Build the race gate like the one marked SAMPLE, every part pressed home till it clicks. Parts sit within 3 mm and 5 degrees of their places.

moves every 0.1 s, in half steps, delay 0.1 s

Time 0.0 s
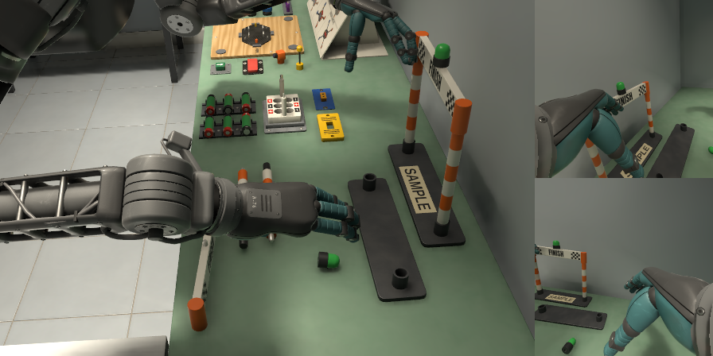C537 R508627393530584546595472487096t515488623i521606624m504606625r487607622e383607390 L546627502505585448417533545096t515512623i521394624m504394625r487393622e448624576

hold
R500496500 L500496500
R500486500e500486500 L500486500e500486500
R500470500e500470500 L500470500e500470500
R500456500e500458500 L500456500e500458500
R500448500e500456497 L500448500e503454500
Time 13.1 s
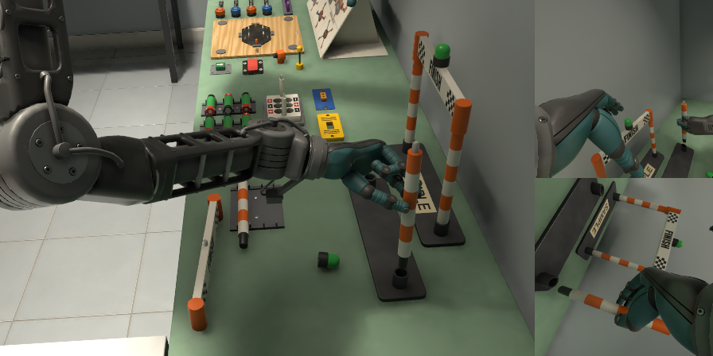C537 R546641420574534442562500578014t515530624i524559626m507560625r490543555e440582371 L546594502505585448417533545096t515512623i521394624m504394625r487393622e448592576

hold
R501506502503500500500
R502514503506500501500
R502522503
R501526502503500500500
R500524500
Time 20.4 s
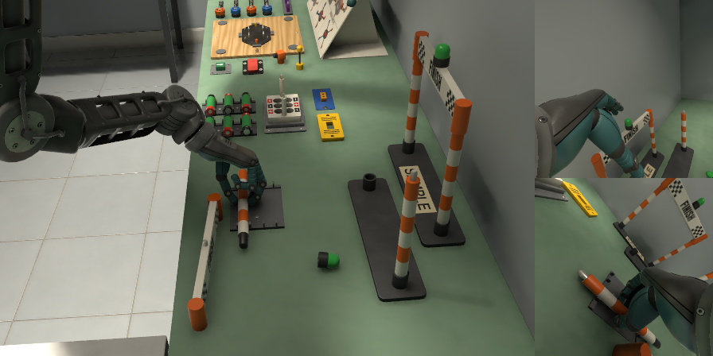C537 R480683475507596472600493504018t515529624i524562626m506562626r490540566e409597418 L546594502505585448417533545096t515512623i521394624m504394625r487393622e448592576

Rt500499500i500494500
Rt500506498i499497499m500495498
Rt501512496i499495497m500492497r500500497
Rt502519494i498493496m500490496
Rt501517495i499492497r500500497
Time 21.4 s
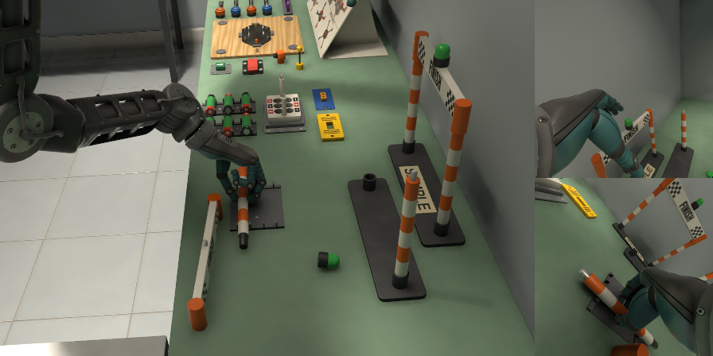C537 R481681476507596474600494504014t515531624i524560625m506560626r490540559e408597417 L546594502505585448417533545096t515512623i521394624m504394625r487393622e448592576

R519452495531502501500e497492444
R528448496537500502500e505492435
R533446497538500500500t502516495r500501498e508490438
R538444500540500502500
R543444500540502502500
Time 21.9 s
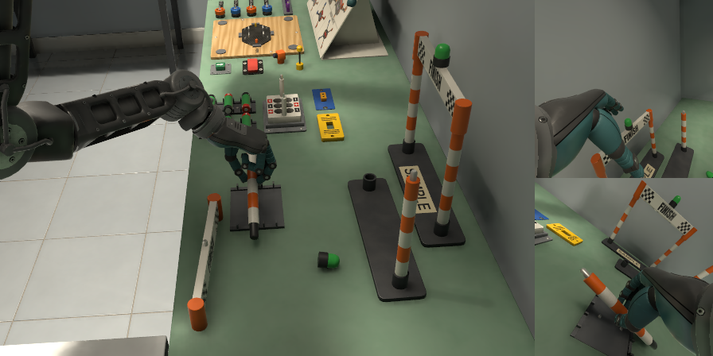C537 R487667476506600505600494501014t516530624i524560625m506560625r490542556e409594403 L546594502505585448417533545096t515512623i521394624m504394625r487393622e448592576

R553444499540502499500
R556446500540500499500
R558448500538500500500
R561450500540500502500
R565454502540502502500e549496462
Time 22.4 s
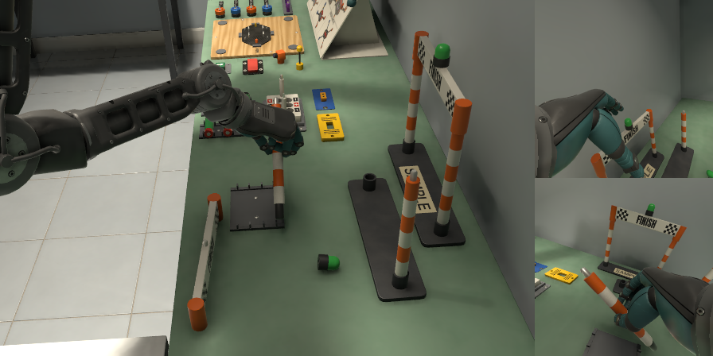C537 R502653478506592539600495498014t516530624i524560625m506560625r490542556e416593392 L546594502505585448417533545096t515512623i521394624m504394625r487393622e448592576

R567458501538502500500e553494464
R567462501538500500500
R565464502540500502500
R566468504540500502500
R566474504538502500500
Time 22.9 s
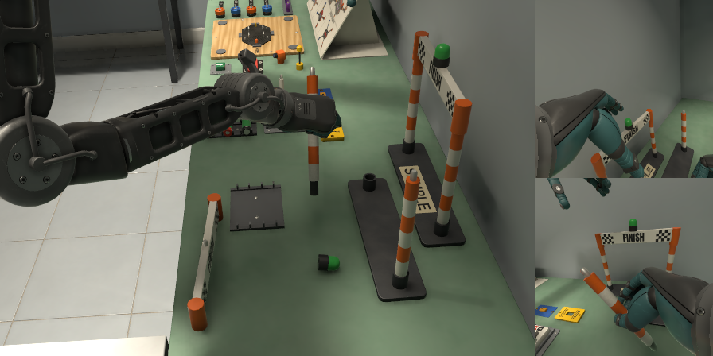C537 R519643480505573568600497496014t516530624i524560625m506560625r490542556e430591384 L546594502505585448417533545096t515512623i521394624m504394625r487393622e448592576

R565482502540502499500
R562488502541500501500
R562494502540500502500
R560500502537502502500
R551508503537502502500t500516495i498493498m499491496r500501500
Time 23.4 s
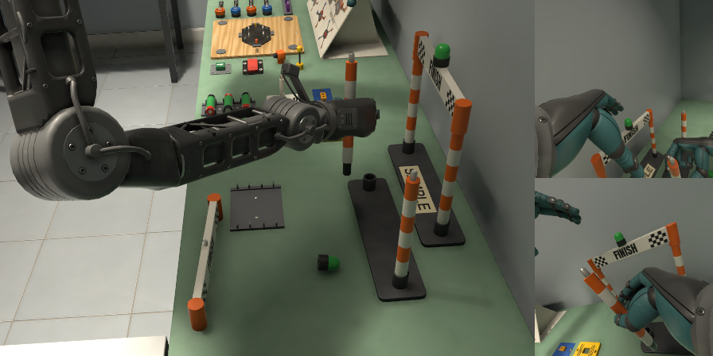C537 R535639481506545589600499494014t516530624i524560625m506560625r490542556e448588381 L547594502505585448417533545096t515512623i521394624m504394625r487393622e448592576

R544514501533500500500
R536516497523500500500
R524514499513500500500
R511508501
R504502502
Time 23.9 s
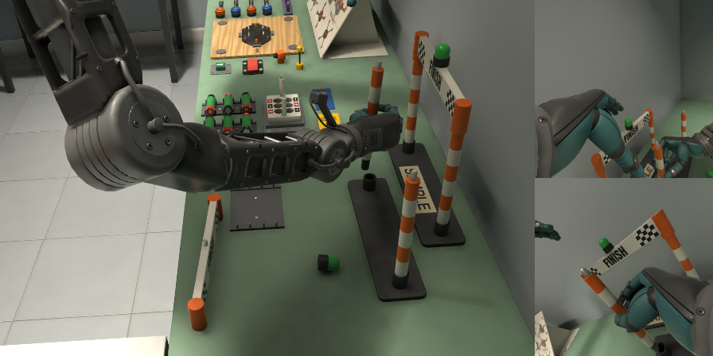C537 R543641481506528596600501494014t516530624i523560625m505559625r490543556e460585384 L546594502505585448417533545096t515512623i521394624m504394625r487393622e448592576

hold
hold
hold
R501508502496500495500
R501514504494500492500
R501520504495500494500
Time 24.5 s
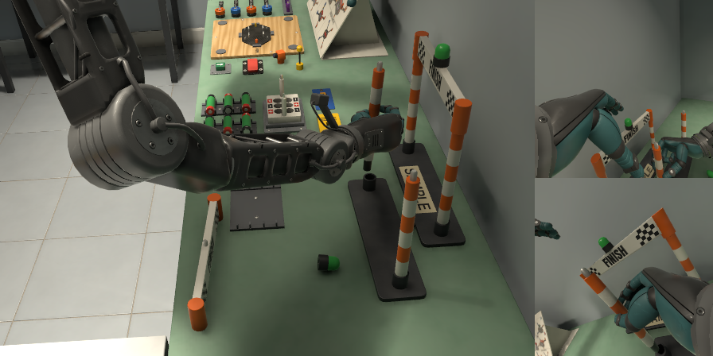C537 R544643482507530595600498494014t516530624i523560625m505559625r490543556e460586385 L546594502505585448417533545096t515512623i521394624m504394625r487393622e448592576

R502522503496500495500
R503522500
R500518500
hold
hold
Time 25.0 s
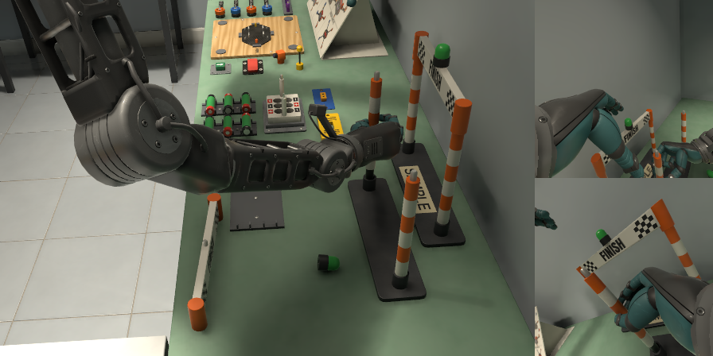C537 R544647482507531595600496494014t515530624i523560625m505559625r490543556e460587388 L546594502505585448417533545096t515512623i521394624m504394625r487393622e448592576

hold
R501502502t500521493i499490497m500489495
R500510500t502534484i498483493m500482490r500500501
R500518500t504543476i497478490m499477486
R500522500t504544476m497478487
R500522500t503545475m494478487
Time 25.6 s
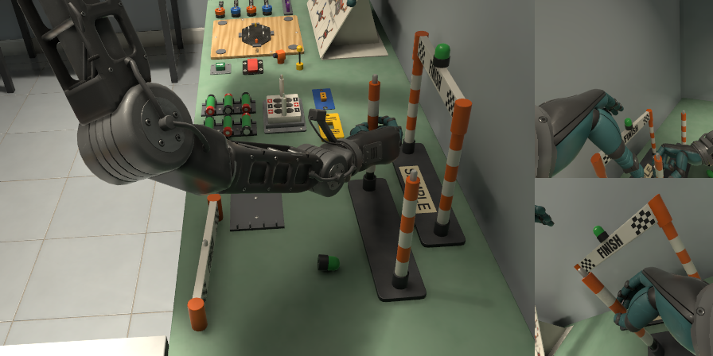C537 R544650482507531595600496494012t518530624i531557624m508557624r490543557e461588389 L546594502505585448417533545096t515512623i521394624m504394625r487393622e448592576

R499520498i489482492m497479488r500500499
R498516497497500500500m498481489
R495516497t504547473i492481491
R491520495497500502500
R486526495495500504500t505545475i501478490m499478488
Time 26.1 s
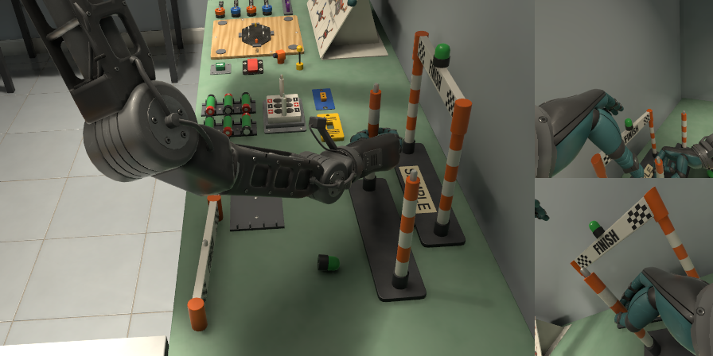C537 R544653482508531595600495493012t516531624i517559625m505558624r490543556e462588391 L547594502505585448417533545096t515512623i521394624m504394625r487393622e448591576

R485530494
R484532495
R482532494
R484532495495500506500
hold
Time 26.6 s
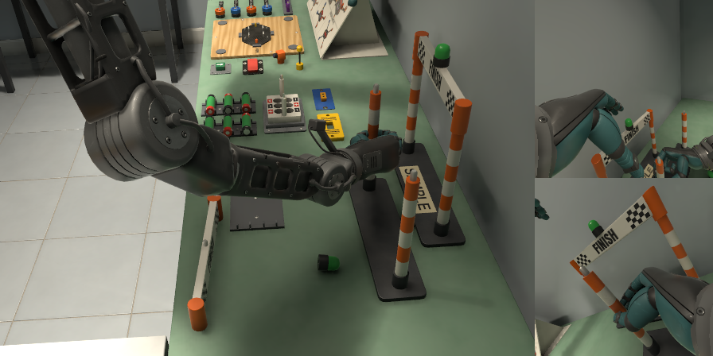C537 R544654482508532595600495493012t518531624i518559625m507558624r490543556e462589391 L547594502505585448417533545096t515512623i521394624m504394625r487393622e448592576

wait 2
R488518497497500502500t501525491i501487495m499488495
R493510501498500501500t500499500i500499500m500499500
R494508499t500498500i499502500m500502500
R494508499500500503500t500496500i499504500m500504500
Rt498493500i500509500m500509500r500499502
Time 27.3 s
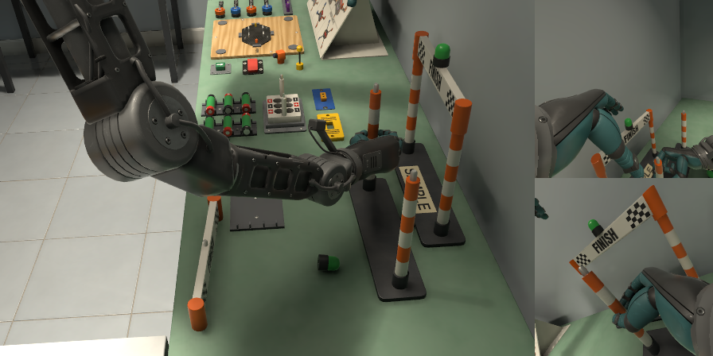C537 R544654482508532594600496493018t519528624i518562625m507561625r490543556e462589391 L547594502505585448417533545096t515512623i521394624m504394625r487393622e448592576

Rt498495500i501510500r500498506
Rt497498500i503505500r500497507
Rr500498506
R500498497t499495500i502505500m500505500r500499504
R499494483t499495500i502505500r500500503
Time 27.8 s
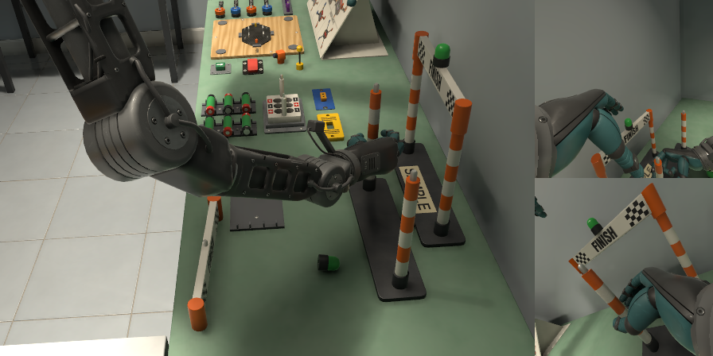C537 R543655482508532594600496493032t515523624i521570625m507570625r490540564e462589391 L546594502505585448417533545096t515512623i521394624m504394625r487393622e448592576

R496486462498500501500i502504500m500505500
R490476439490500500500
R483468430480500500500
R473470443471500502500
R465476464465500504500
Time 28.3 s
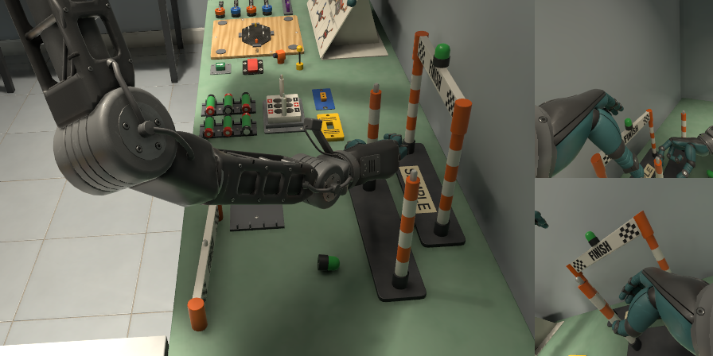C537 R540649468508544590600496493040t515519624i523574625m507575625r490540566e455583377 L546594502505585447417533545096t515512623i521394624m504394625r487393622e448592576

R457482478462500504500
R450484478461500502500
R443488476461500502500
R438490475461500502500
R433494476461500502500
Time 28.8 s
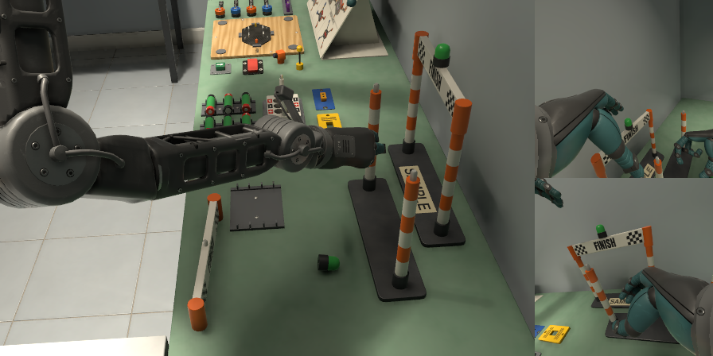C537 R527646461506572569600497495040t515519624i523574625m507575625r490540566e435584373 L546594502505585448417533545096t515512623i521394624m504394625r487393622e448592576

R428500475461500502500
R423504476461500502500
R420506476461500502500e440492498
R419510477462500504500e444490500
R416516477462500504500e444490506
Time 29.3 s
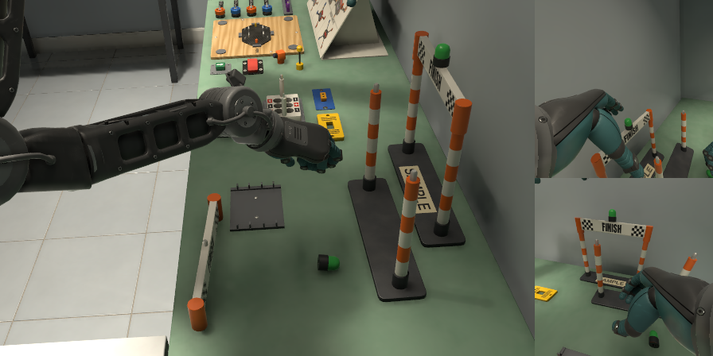C537 R507648453504591541600498496040t515519624i523574625m507575625r490540566e418582372 L546594502505585448417533545096t515512623i521394624m504394625r487393622e448592576

R414520478461500502500e443492512
R414524478461500502500e444492516
R417528478460500504500e448494518
R419532477460500504500e452494523
R420536476461502502500e454496526
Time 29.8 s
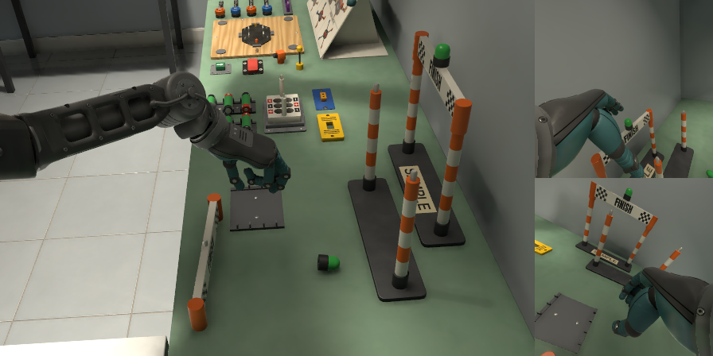C537 R485654446501600507600499496040t515519624i523574625m507575625r490540566e404580376 L546594502505585448417533545096t515512623i521394624m504394625r487393622e448592576

R423540476461502502500
R429544477462500504500
R438544480467500503500
R455536484474500503500
R473522491483500501500
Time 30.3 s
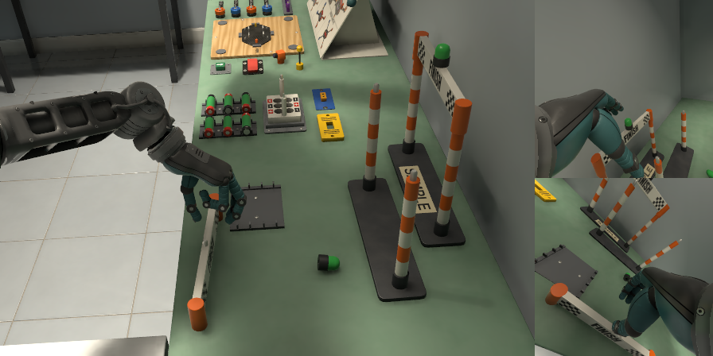C537 R468665439499597477600500495040t515519624i523574625m507575625r490540566e395580384 L546594502505585448417533545096t515512623i521394624m504394625r487393622e448592576

R489510496
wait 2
R500500500
R500502500
R501514494
R500528490
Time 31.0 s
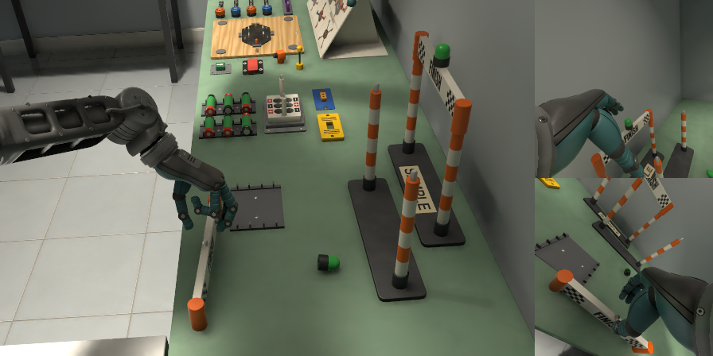C537 R466666439499597474600500495040t515519624i523574625m507575625r490540566e395580385 L546594502505585448417533545096t515512623i521394624m504394625r487393622e448592576

R500538487500498500500
R499542486
R500538487
R500532490t500505500i500496500m500495500
R501524494
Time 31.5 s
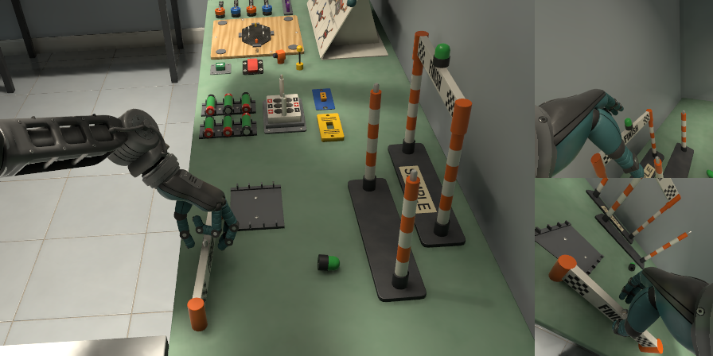C537 R466676435499597474600500496040t515519624i523574625m507575625r490540566e397582385 L546594502505585448417533545096t515512623i521394624m504394625r487393622e448592576

R500514497t500505500i500496500m500495500e508506501
R499506498t500504500i500496500m500495500e506504498
Rt500504500i500496500m500495500e504502499
Rt500504500i500496500m500495500
Rt500504500i500496500m500495500
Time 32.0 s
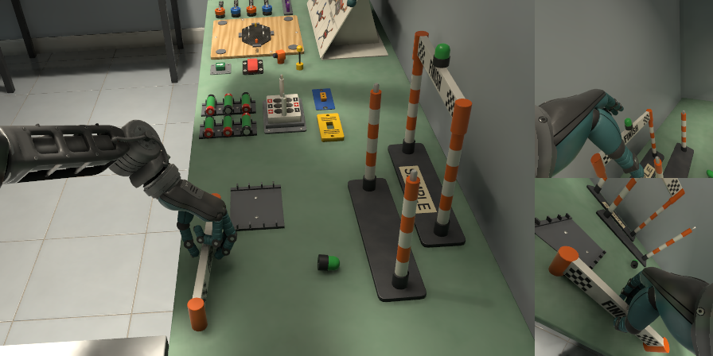C537 R466678435499597474600500496025t515526624i523567625m507566625r490540566e397582385 L546594502505585448417533545096t515512623i521394624m504394625r487393622e448592576

Rt500504500i500496500m500495500
Rt500504500i500496500m500495500
Rt500504500i500496500m500495500
Rt500504500i500495500m500495500
Rt500505500i500495500m500499500
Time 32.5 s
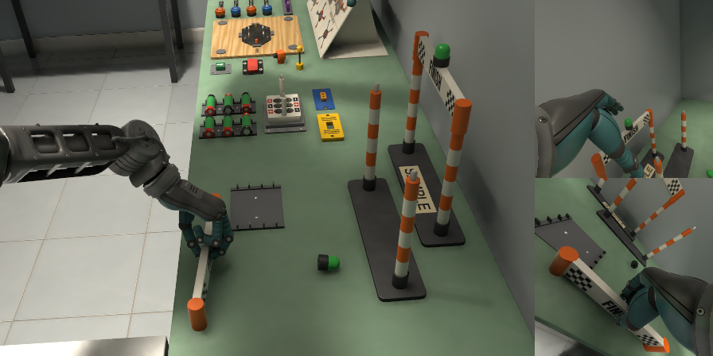C537 R466678435499597474600500496013t515532625i523561625m507559626r490540566e398583385 L546594502505585448417533545096t515512623i521394624m504394625r487393622e448592576

R500500500t500499500i500495500
Rt500502499i500499500m499498499
Rt501510497i499497499m499494498r500500499
Rt502519494i499494497m499491496r500500497
Rt502524491i498491496m499489495
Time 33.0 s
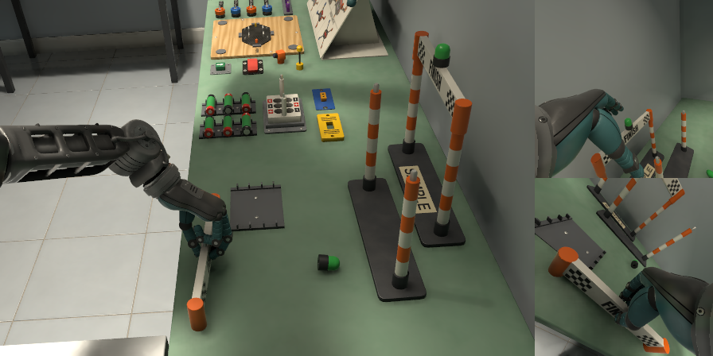C537 R466678435499597474600500496010t515533624i523558625m506558626r490540564e398582385 L546594502505585448417533545096t515512623i521394624m504394625r487393622e448592576

R503498500t502522492i498490496r500500497
R508484501r500500497
R521464504m500489495
R540442509500498500500r500500497
R560428512500496500500
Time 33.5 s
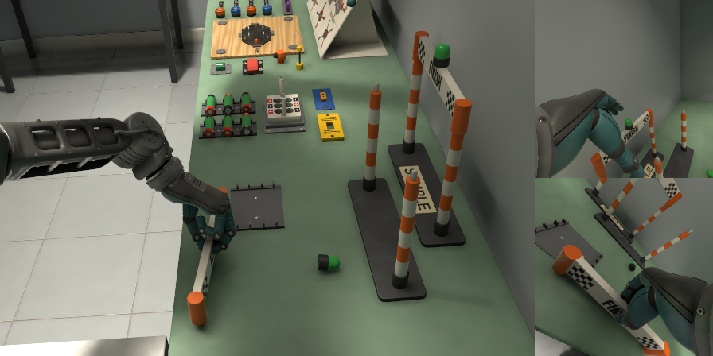C537 R470672436499597474600500497009t515534624i523558625m506557625r490540560e398582384 L546594502505585448417533545096t515512623i521394624m504394625r487393622e448592576

R572420515r500501497
R574420516500498500500e534516499
R575422518500498500500
R576424517t501521492r500501499
R578424518500498500500
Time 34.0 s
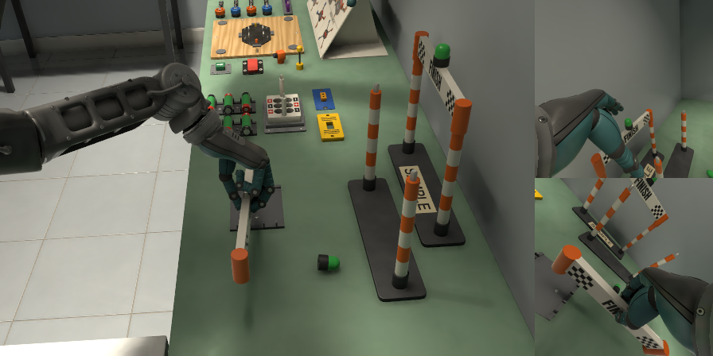C537 R489652440500597474600500499009t515534624i523558625m506557625r490541557e406586385 L546594502505585448417533545096t515512623i521394624m504394625r487393622e448592576

R578426518500496500500
R581426516r500501499
R581428516499498498500e567528527
R582428520500498500500
R583428519500498500500
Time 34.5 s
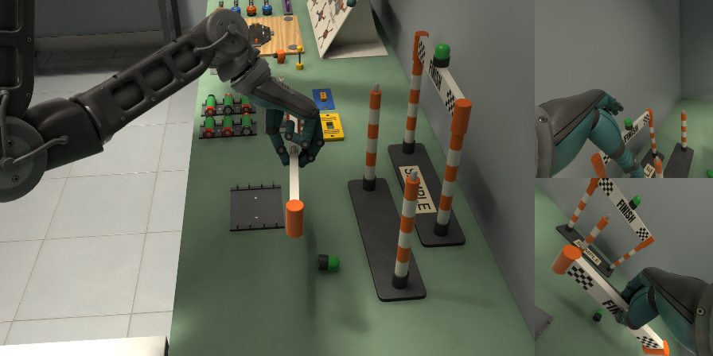C537 R510633444500597474600500501008t515534624i523558625m506557625r490543556e422594391 L546594502505585448417533545096t515512623i521394624m504394625r487393622e448592576

R583430519500498500500
R584432516
R585434518500496500500
R588436518
R586444519500496500500e591496535
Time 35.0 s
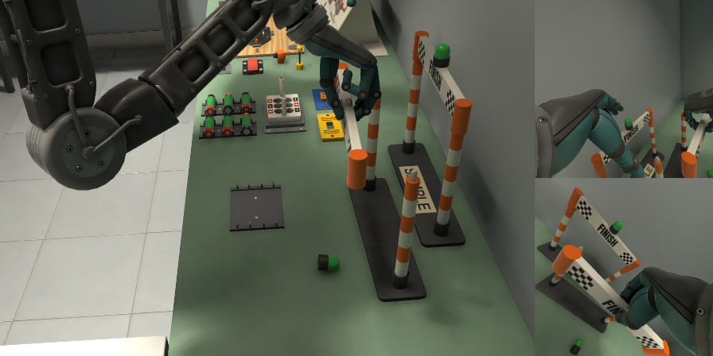C537 R532616449501597474600500504008t515534624i523558625m506558625r490543556e443597403 L546594502505585448417533545096t515512623i521394624m504394625r487393622e448592576

R582454517
R561474510499498498500
R538494506499498498500
R517504502
hold
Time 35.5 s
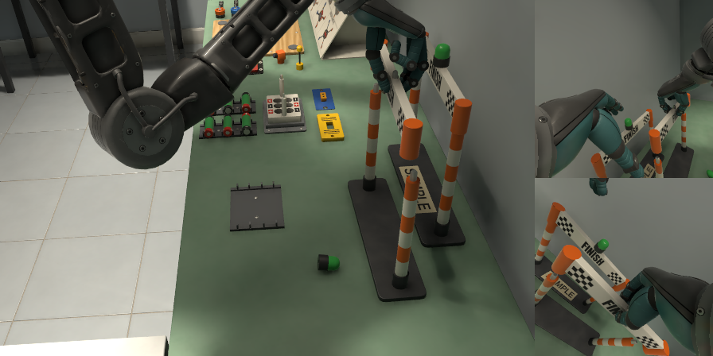C537 R545611451501596473600500506008t515534624i523558625m506558625r490543556e456596408 L546594502505585448417533545096t515512623i521394624m504394625r487393622e448592576

hold
hold
R501506502502496499500
R501514502500494497500
R498520501499494498500
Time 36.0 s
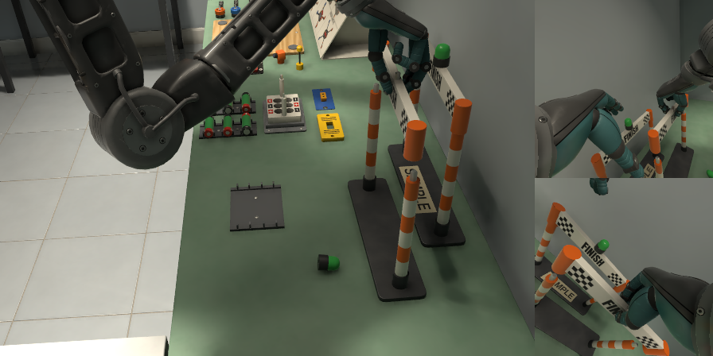C537 R546612451503596474600499508008t515534624i523558625m506558625r490543556e455596407 L546594502505585448417533545096t515512623i521394624m504394625r487393622e448592576

R498522501499496498500
R500522500
R502522499t500520492
R500520500
R500516500
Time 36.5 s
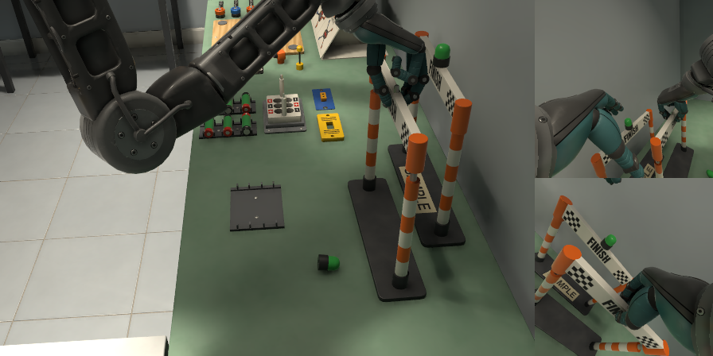C537 R546617451504596473600498510008t515534624i523558625m506558625r490543556e453596406 L546594502505585448417533545096t515512623i521394624m504394625r487393622e448592576

hold
hold
hold
R500502500t502531486i498485494m499483491r500500501
R500508500t505543476i497478489m498477486
R500514500t505543475i496478489
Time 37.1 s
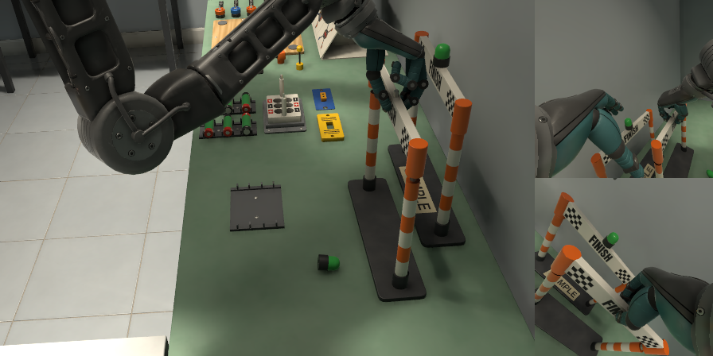C537 R546619451504596473600498509008t515534624i523558625m509557625r490543556e453596406 L546594502505585448417533545096t515512623i521394624m504394625r487393622e448592576

R500516500t505544475i497478489m496477486
R500514500r500500499
R498514501500500503500
R494518499
R493522501
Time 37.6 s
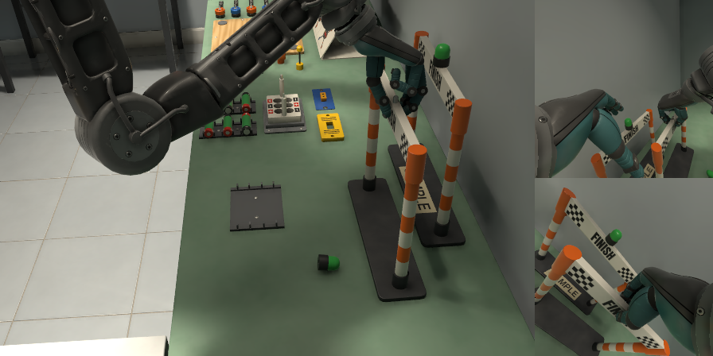C537 R546621452504596473600499509007t514535624i522557625m505557625r490543556e452596406 L547594502505585448417533545096t515512623i521394624m504394625r487393622e448592576

R492528499498498504500
R489532499t508544474
R489534499
R489534499499500506500
R489534499
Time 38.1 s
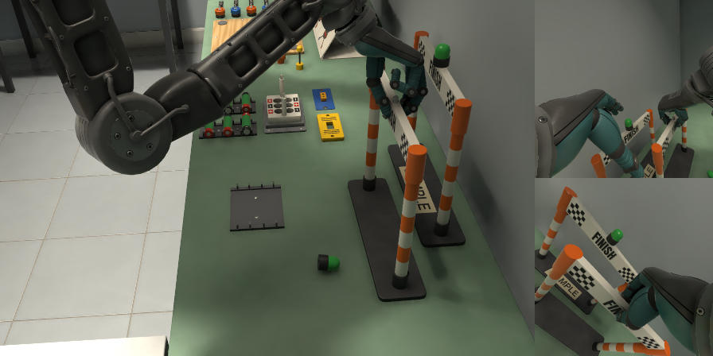C537 R546622452504596473599499510007t514535624i522557625m505557625r490543556e452597406 L547594502505585448417533545096t515512623i521394624m504394625r487393622e448592576

hold
hold
R496508501500500500500t504525490i499488495m500488494
R494514499t500499500i500499500m500499500
R494518499t500498500i500502500m500502500
R494514499501500502500t500499500i500501500m499500500
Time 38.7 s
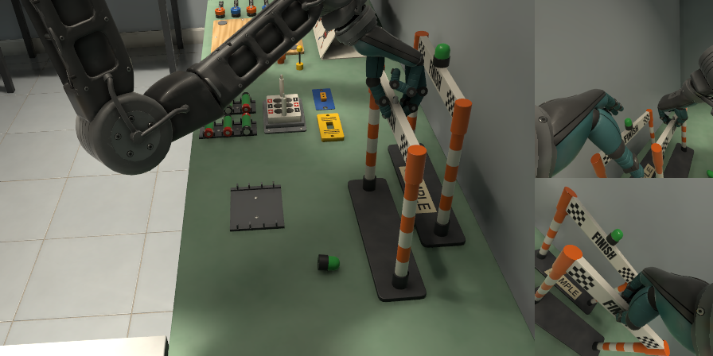C537 R546622452504596473600498510010t514533624i522558625m505558625r490543556e451597406 L547594502505585448417533545096t515512623i521394624m504394625r487393622e448592576

R494500502t500499500i500502500m500502500
R495480506t500496500i500503500m500503500r500500501
R495456514t501490500i500512500m501511499r500498505
R498436520i501513500m501512499r500499505
R499438518i501508500m501509499r500499505
